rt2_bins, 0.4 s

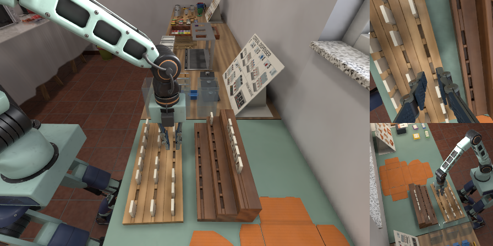R 456 84 128, 1 0 -100, 100 5 1, 22. Base. Camera 518 -292 580, -3 72 -69, 100 3 -2

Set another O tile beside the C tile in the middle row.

0 92 84 107 129 127 130 215 128 128 128
